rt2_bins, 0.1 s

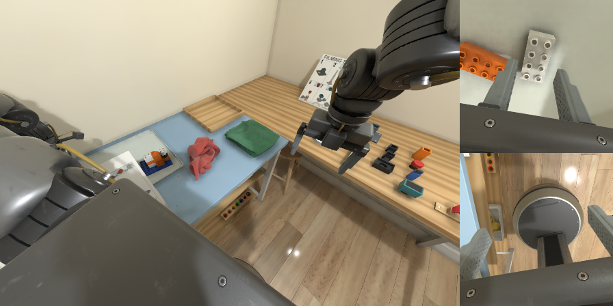R 457 -12 263, 0 0 -100, 0 -100 0, 110. L 94 742 63, 0 0 -100, -22 -97 0, 42. Base. Camera 117 43 570, 57 36 -74, 54 -84 0

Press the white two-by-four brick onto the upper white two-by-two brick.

0 128 128 128 128 128 128 0 128 128 128 128 128 128 158 128 128 128
